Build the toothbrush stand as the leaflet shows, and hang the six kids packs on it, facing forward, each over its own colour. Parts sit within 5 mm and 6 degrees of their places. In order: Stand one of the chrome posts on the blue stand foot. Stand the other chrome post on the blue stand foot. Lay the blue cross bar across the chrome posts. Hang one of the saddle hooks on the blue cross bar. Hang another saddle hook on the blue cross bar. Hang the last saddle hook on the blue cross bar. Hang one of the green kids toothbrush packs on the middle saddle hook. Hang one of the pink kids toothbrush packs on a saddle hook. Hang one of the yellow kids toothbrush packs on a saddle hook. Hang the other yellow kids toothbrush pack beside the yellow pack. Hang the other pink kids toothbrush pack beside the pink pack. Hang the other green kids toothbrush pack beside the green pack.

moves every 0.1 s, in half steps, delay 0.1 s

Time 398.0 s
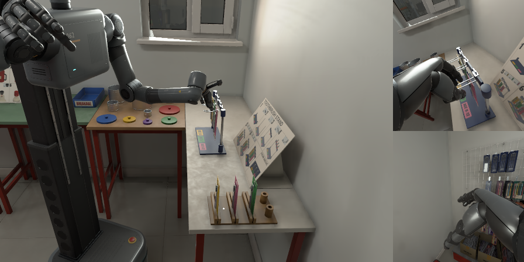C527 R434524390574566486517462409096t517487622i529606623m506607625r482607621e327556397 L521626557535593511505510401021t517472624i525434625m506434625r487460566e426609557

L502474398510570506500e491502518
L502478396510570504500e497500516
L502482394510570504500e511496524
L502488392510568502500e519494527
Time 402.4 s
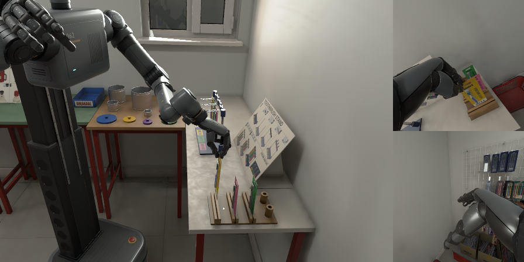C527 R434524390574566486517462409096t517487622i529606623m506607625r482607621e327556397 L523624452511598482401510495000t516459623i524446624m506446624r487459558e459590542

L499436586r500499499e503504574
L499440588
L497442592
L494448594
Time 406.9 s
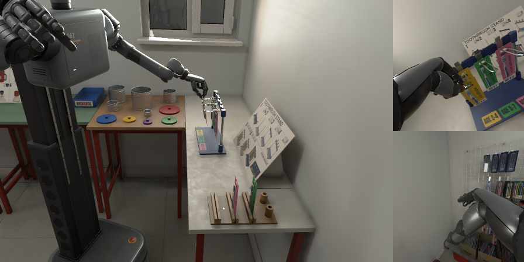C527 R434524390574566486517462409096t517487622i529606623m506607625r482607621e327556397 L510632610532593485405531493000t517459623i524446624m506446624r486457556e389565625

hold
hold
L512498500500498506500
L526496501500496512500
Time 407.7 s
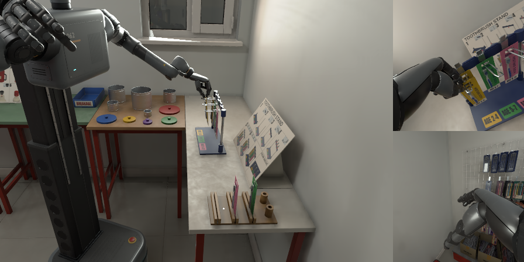C527 R434524390574566486517462409096t517487622i529606623m506607625r482607621e327556397 L515632610525596485403523491000t517459623i524446624m506446624r486457556e398559628

hold
hold
hold
Lt506466482i498520491m500517491
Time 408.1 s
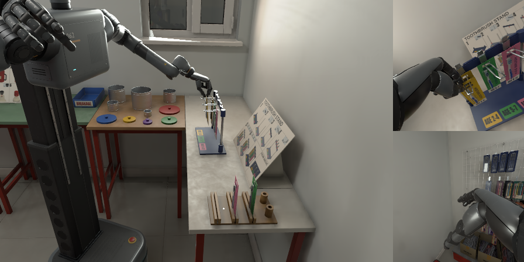C527 R434524390574566486516462409096t517487622i529606623m506607625r482607621e327556397 L516631610524596485403523491000t517459623i524446624m506446624r486457556e399558629

Lt503483493i499510496m500508496
Lt500501500i500500499m500500499
Li500499500m500499500
Lt500501500i500499500m500498500
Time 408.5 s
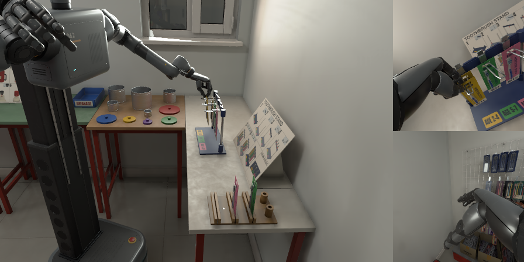C527 R434524390574566486517462409096t517487622i529606623m506607625r482607621e327556397 L516631610524596485403523491000t517460623i524445625m506446624r486457556e399558629

Lt500501500i500498500m500498500
hold
hold
Lt500501500r500500501
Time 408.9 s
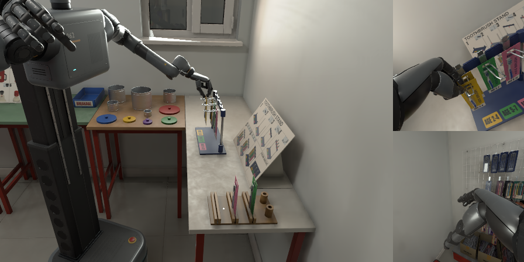C527 R434524390574566486517462409096t517487622i529606623m506607625r482607621e327556397 L516631610524596485403523491003t517462624i524442625m506443624r486457556e399558629

Li500501500r500501502
Lr500502506
Lt500501500r500503507
Li500499500m500499500r500502506
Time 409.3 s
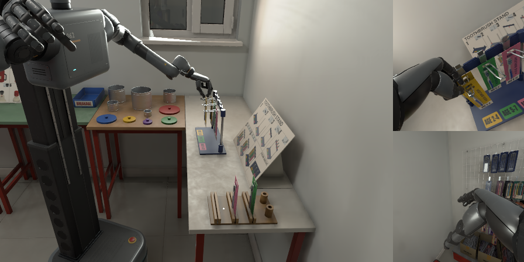C527 R434524390574566486517462409096t517487622i529606623m506607625r482607621e327556397 L516631610524596485403523491004t517463624i524443625m506443624r487458559e399558629

Li500499500r500500504
Lr500500503
hold
hold
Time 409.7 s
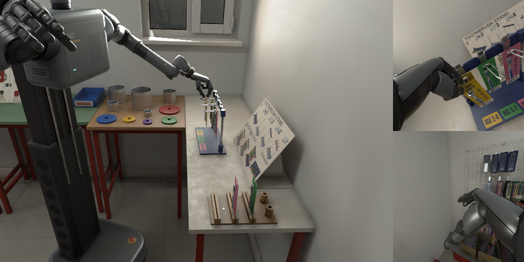C527 R434524390574566486517462409096t517487622i529606623m506607625r482607621e327556397 L516631610524596485403523491005t517464624i524442625m506442624r487460565e399558629

hold
hold
hold
hold
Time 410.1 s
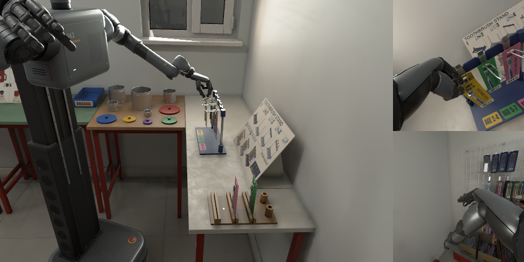C527 R434524390574566486517462409096t517487622i529606623m506607625r482607621e327556397 L516631610524596485403523491005t517464624i524442625m506442624r487460566e399558629

hold
hold
hold
hold
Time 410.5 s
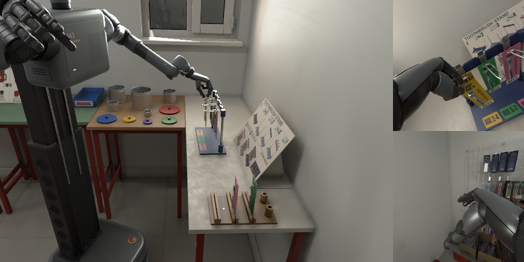C527 R434524390574566486517462409096t517487622i529606623m506607625r482607621e327556397 L516631610524596485403523491005t517464624i524442625m506442624r487460566e399558629

hold
hold
hold
hold
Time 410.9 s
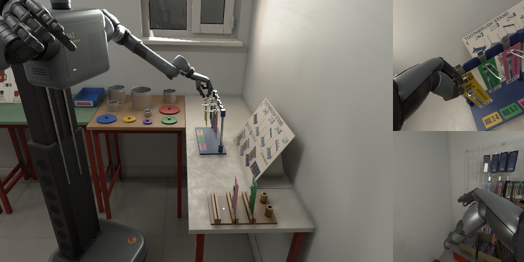C527 R434524390574566486517462409096t517487622i529606623m506607625r482607621e327556397 L516631610524596485403523491005t517464624i524442625m506442624r487460566e399558629

hold
hold
hold
hold
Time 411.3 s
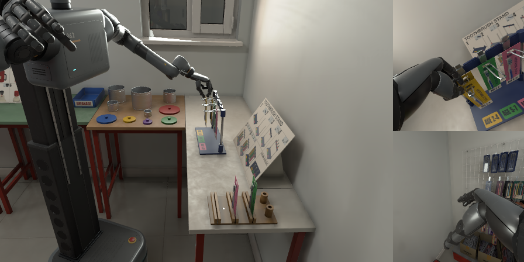C527 R434524390574566486517462409096t517487622i529606623m506607625r482607621e327556397 L516631610524596485403523491005t517464624i524442625m506442624r487460566e399558629

hold
hold
hold
hold
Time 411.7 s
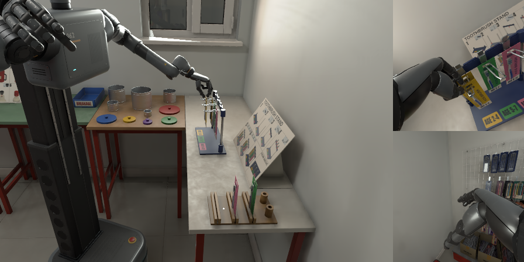C527 R434524390574566486517462409096t517487622i529606623m506607625r482607621e327556397 L516631610524596485403523491005t517464624i524442625m506442624r487460566e399558629

hold
hold
hold
hold
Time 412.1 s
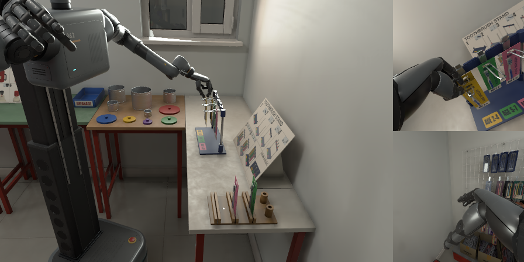C527 R434524390574566486517462409096t517487622i529606623m506607625r482607621e327556397 L516631610524596485403523491005t517464624i524442625m506442624r487460566e399558629

hold
hold
hold
hold
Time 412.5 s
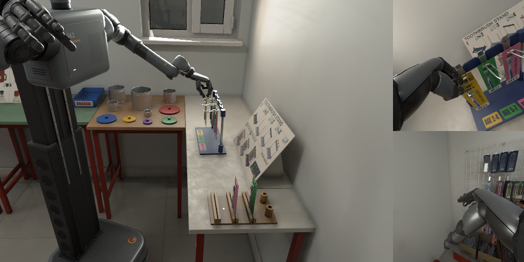C527 R434524390574566486517462409096t517487622i529606623m506607625r482607621e327556397 L516631610524596485403523491005t517464624i524442625m506442624r487460566e399558629

hold
hold
hold
L496476498t500506500i501494500m500494500
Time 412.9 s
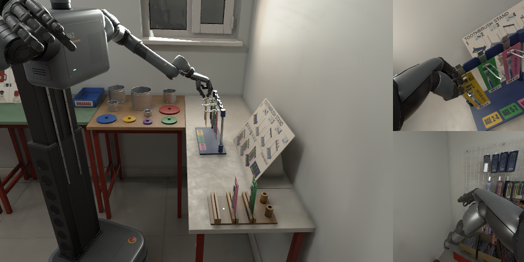C527 R434524390574566486517462409096t517487622i529606623m506607625r482607621e327556397 L516631610524596485403523491005t517464624i524442625m506442624r487460566e399558629

L492454494t500508500i501492500m500492500
L495452474
L500464452
L507476426500500498500
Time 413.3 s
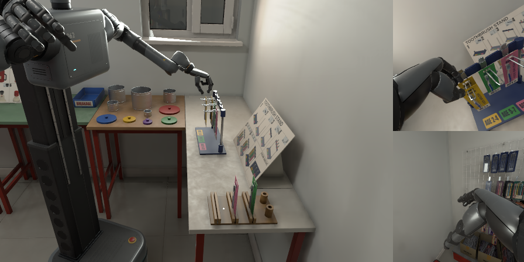C527 R434524390574566486517462409096t517487622i529606623m506607625r482607621e327556397 L515624608524596485403523491019t517470624i525435624m506435624r487460566e397553630

L514484406
L516490401500502498500
L516494397e537542487
L516496397500502498500e543542486
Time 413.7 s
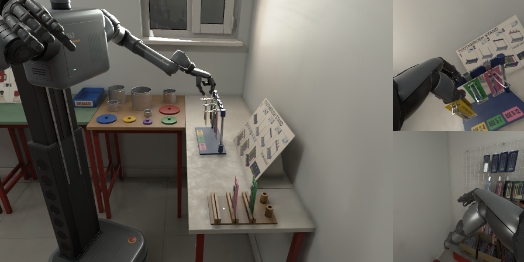C527 R434524390574566486516462409096t517487622i529606623m506607625r482607621e327556397 L517620589525596485403524491021t517472623i525434625m506434624r487460566e400561628

L516496397498502496500e547548480
L516496395e549552474
L516498395500502498500e553554468
L516500395500502498500e557554462
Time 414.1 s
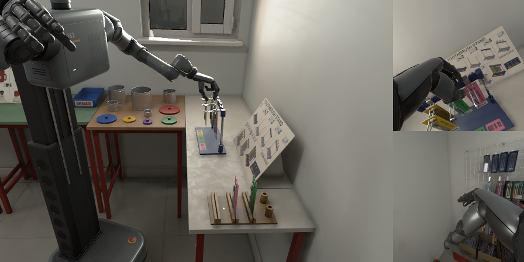C527 R434524390574566486516462409096t517487622i529606623m506607625r482607621e327556397 L521619566527595484404526492021t517472624i525434625m506434624r487460566e410571623

L516500399500502498500e556552456
L516500397500502498500e556552450
L514502396500502498500e556550444
L514504396498502498500e554546438
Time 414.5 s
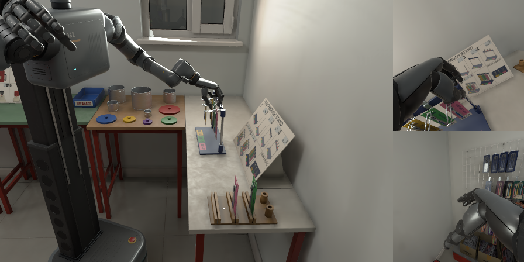C527 R434524390574566486516462409096t517487622i529606623m506607625r482607621e327556397 L524619543528595484404528493021t517472624i525434625m506434624r487460566e423583614

L516506397498502498500e553542432
L516508397e551538426
L516508397e549532422
L516508397e549526418
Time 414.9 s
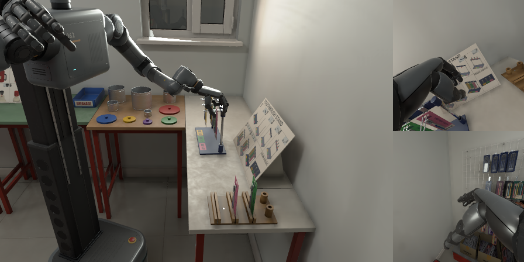C527 R434524390574566486516462409096t517487622i529606623m506607625r482607621e327556397 L528620520529594483404529494021t517472624i525434625m506434624r487460566e435592599

L516510399500500502500e547520418
L516510399500502504500e545512416
L516512397500502506500e541506412
L516512399498500508500e537500409
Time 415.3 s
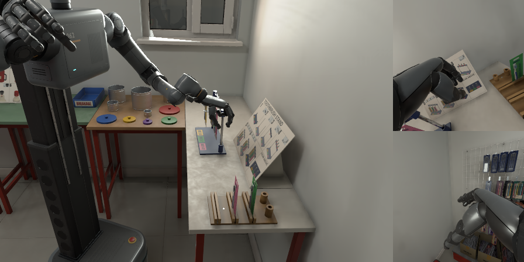C527 R434524390574566486516462409096t517487622i529606623m506607625r482607621e327556397 L531622497528595484404527495021t517472624i525434625m506434624r487460566e446597580

L518512399498500508500e535494409
L518514399500500508500e534486405
L518514399500500510500e530480403
L518516401498500510500e526474403
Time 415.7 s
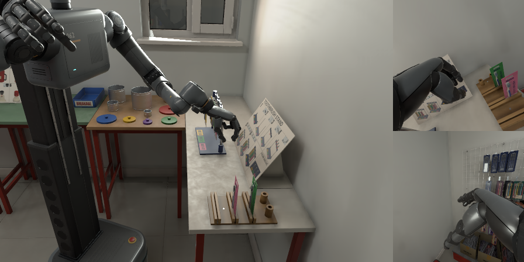C527 R434524390574566486516462409096t517487622i529606623m506607625r482607621e327556397 L535625475522596483402521495021t517472624i525434625m506434624r487460566e454595559

L518518403498500510500e527460409
L515522411498500510500e527450413
L517526423498498508500e515452415
L512530446498500506500
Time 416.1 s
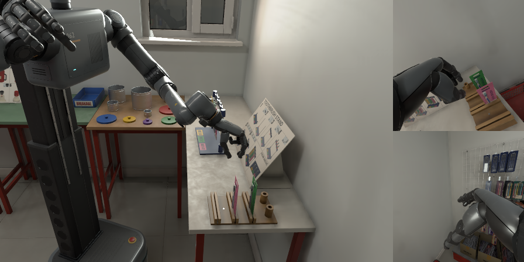C527 R434524390574566486516462409096t517487622i529606623m506607625r482607621e327556397 L538629452513598483401513495021t517472624i525434625m506434624r487460566e460587539

L507530470
L502520490
L500508500500500500500
hold
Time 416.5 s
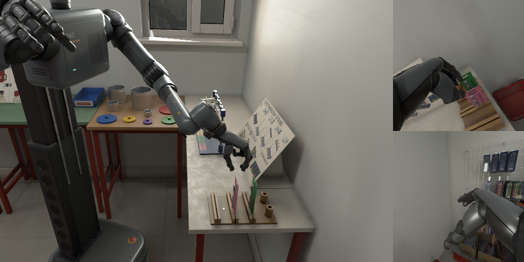C527 R434524390574566486516462409096t517487622i529606623m506607625r482607621e327556397 L539635444510598482401510495021t517472624i525434625m506434624r487460566e460582528

hold
L502524500t500497500i500502500m500502500
L502546502t500495500i500505500m500505500
L500546502t500495500
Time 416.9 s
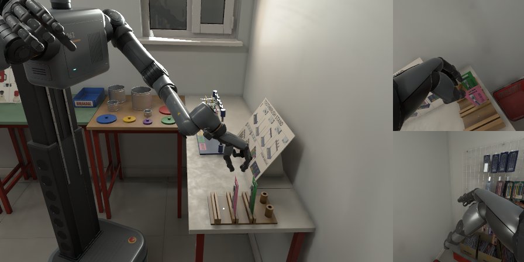C527 R434524390574566486517462409096t517487622i529606623m506607625r482607621e327556397 L539637444510598482401510495020t517471624i525435625m506435624r487460566e459582527

L500534502t500495500i500505500m500505500
L500518500t500496500i500505500m500505500
Lt500496500i500505500m500505500
Lt500496500i500505500m500505500
